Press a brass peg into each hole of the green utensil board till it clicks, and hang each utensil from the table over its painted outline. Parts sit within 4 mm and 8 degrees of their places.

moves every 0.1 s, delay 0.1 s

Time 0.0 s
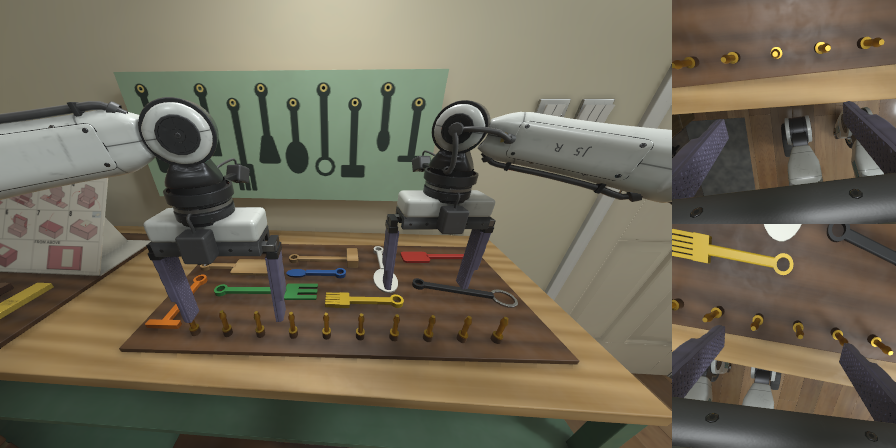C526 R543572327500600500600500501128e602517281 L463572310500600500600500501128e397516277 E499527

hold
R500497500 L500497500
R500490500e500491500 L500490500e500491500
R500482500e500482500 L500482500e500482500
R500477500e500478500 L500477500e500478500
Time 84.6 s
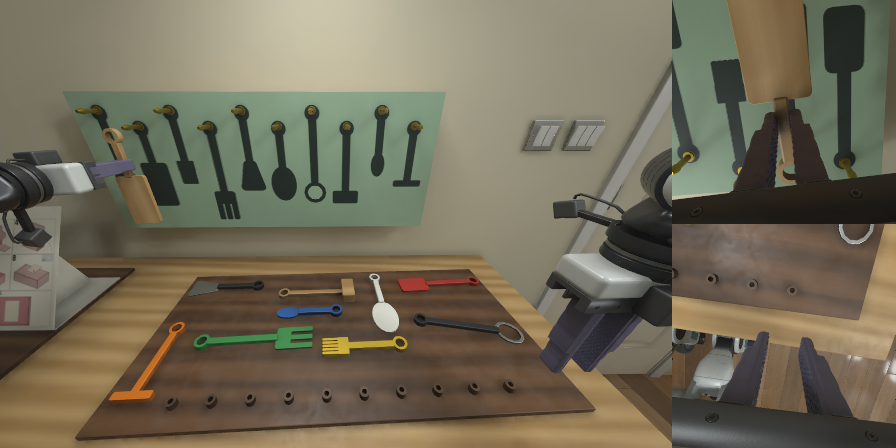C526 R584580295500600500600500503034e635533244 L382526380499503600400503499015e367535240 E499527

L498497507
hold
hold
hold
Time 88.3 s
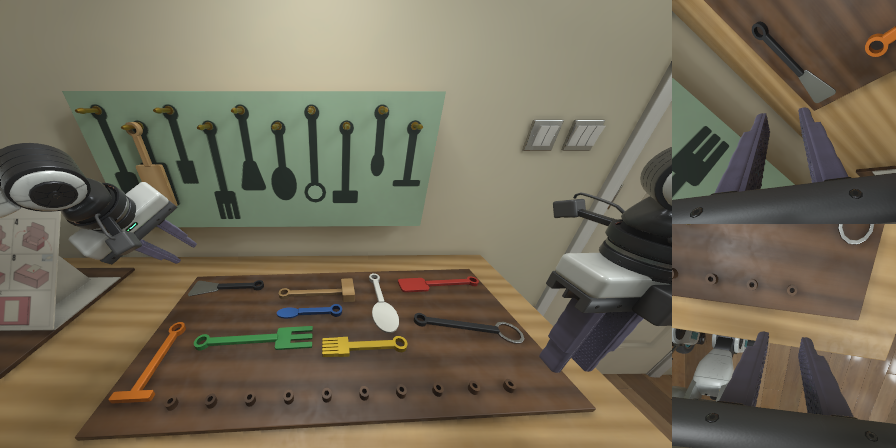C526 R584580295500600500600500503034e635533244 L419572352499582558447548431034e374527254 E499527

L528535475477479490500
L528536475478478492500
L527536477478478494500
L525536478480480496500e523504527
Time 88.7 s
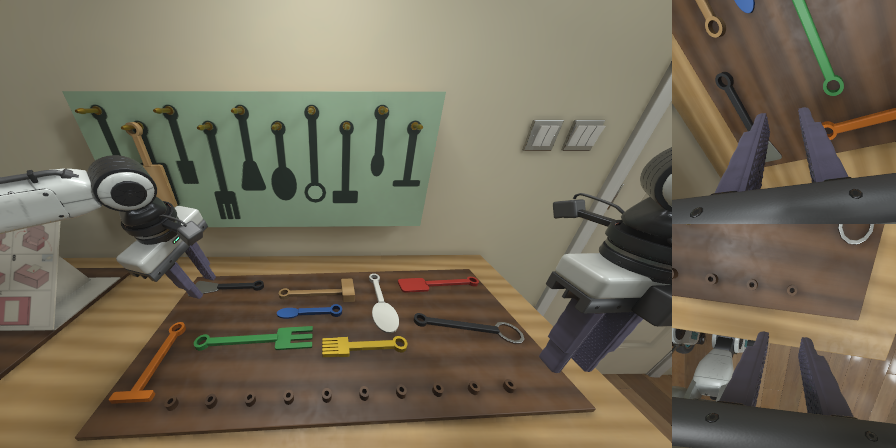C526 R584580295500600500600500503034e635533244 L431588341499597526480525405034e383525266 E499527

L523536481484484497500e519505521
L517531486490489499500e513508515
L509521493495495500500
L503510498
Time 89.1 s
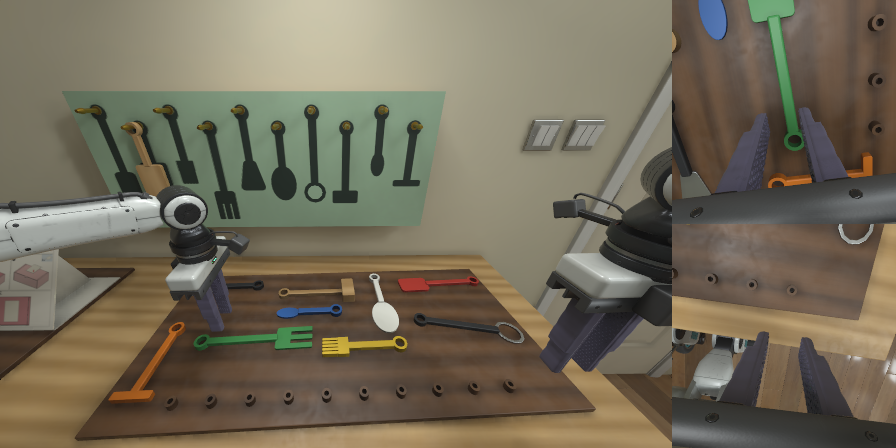C526 R584580295500600500600500503034e635533244 L441605332499600501506501400034e392528277 E499527

L501503500
hold
L500500500
hold
L499505500
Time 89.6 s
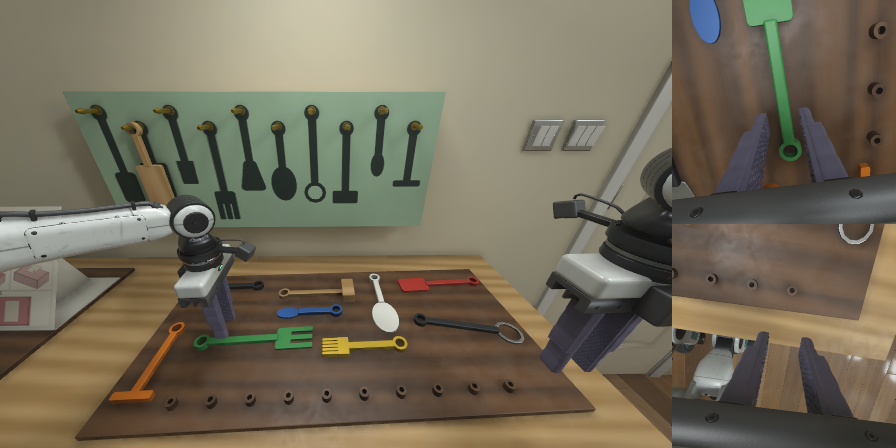C526 R584580295500600500600500503034e635533244 L442606332500600500506500400034e392529277 E499527

L499514500
L499521501
L500523501
L501520500
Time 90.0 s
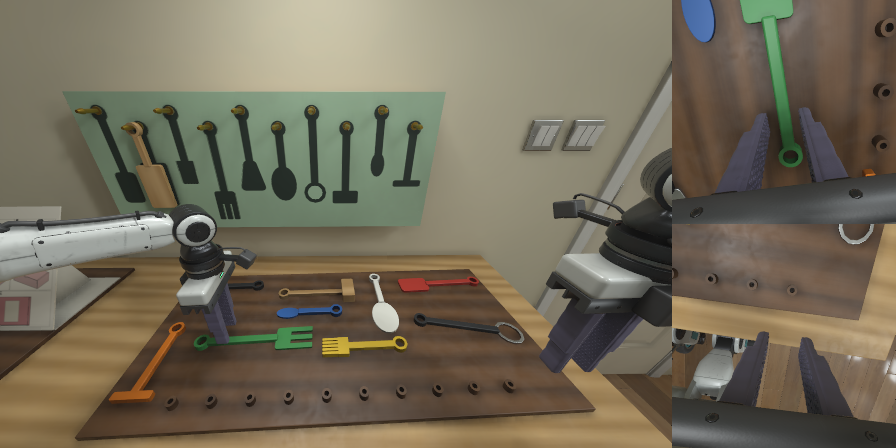C526 R584580295500600500600500503034e635533244 L441612332500600500506500400034e392531277 E499527

L500514500
L500509500500499499466
L500504500
L500501500500500500500
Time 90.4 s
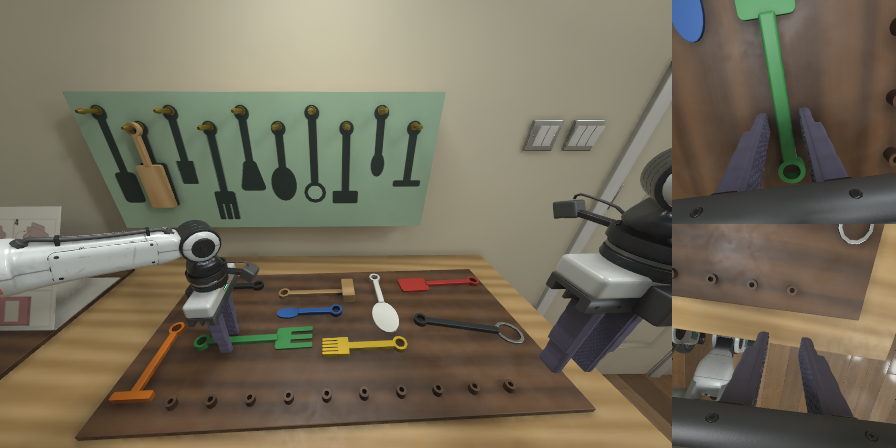C526 R584580295500600500600500503034e635533244 L442618332500600500506500400034e392534278 E499527

hold
hold
hold
hold
L500489500
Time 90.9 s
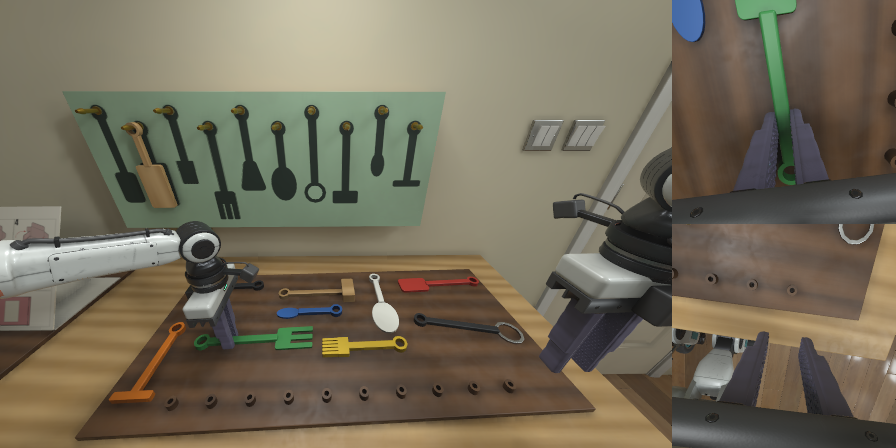C526 R584580295500600500600500503034e635533244 L442619332500600500506500400015e392535278 E499527

L499477501501501500500e499487497
L499466503504503500500
L497460506507507501500
L495457512513514502500
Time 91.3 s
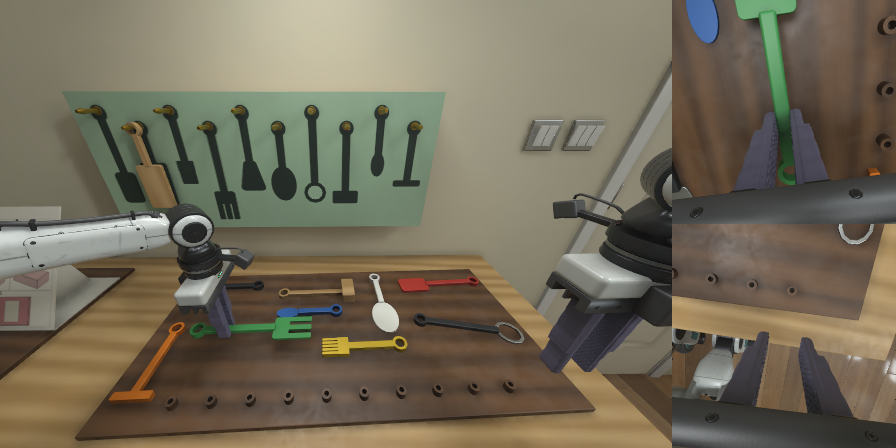C526 R584580295500600500600500503034e635533244 L441607333500600504503504400015e391530276 E499527

L493458517519520503500
L492459519522523505500e483488477
L492459520522523507500
L492459521522521509500
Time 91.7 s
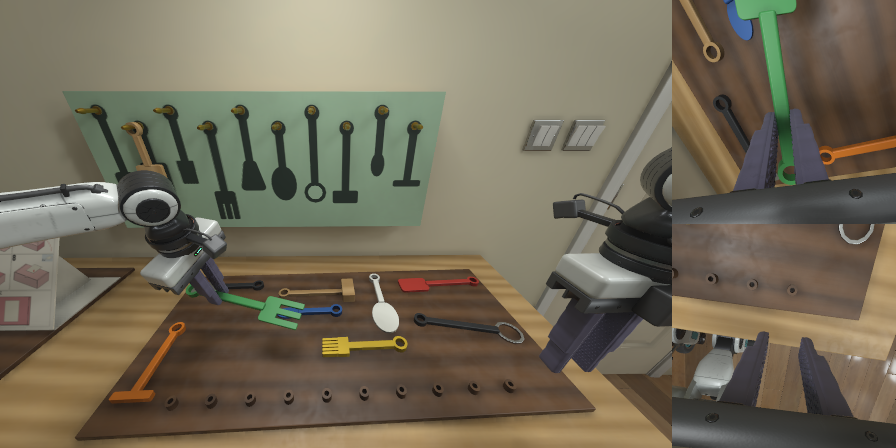C526 R584580295500600500600500503034e635533244 L438589341500594533472532409015e384524268 E499527

L492460522522520511500
L491460522523519513500
L491459522523519514500
L490459522522517516500e490500484
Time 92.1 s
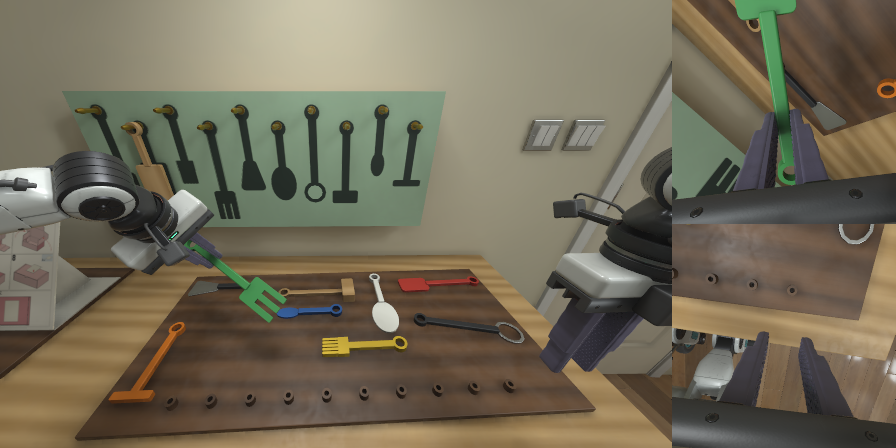C526 R584580295500600500600500503034e635533244 L434568351499575567436551442015e377523258 E499527

L490460523522515517500e492500486
L491460523522514518500e493502488
L491459523522513519500
L490459523522511521500
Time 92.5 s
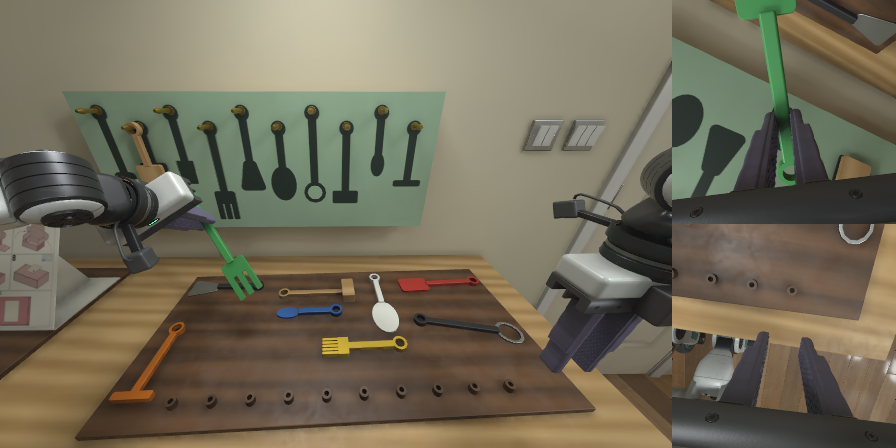C526 R584580295500600500600500503034e635533244 L430552360499552586416545472015e375524254 E499527

L490460524522509522500
L491461525523507522500
L491462526522505522500
L491465529519503520500
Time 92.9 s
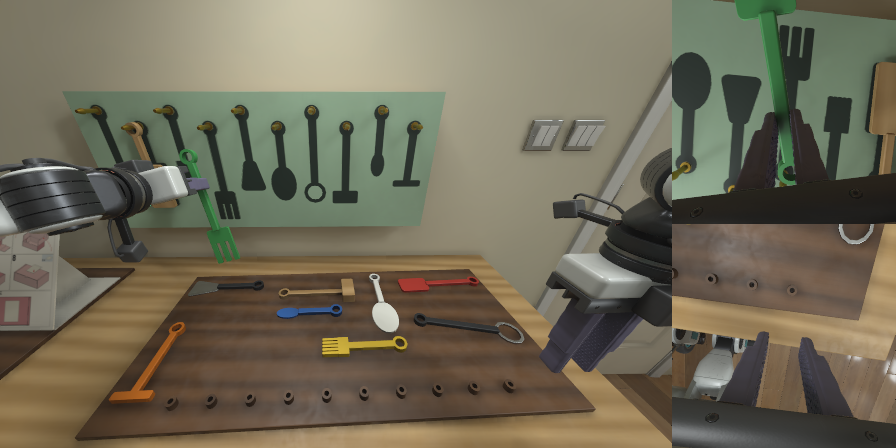C526 R584580295500600500600500503034e635533244 L426535371499520598402520495015e373526252 E499527

L493470530516502516500
L496481524510501509500e507499512
L498492515504500503500e506497509
L499497507e503497504
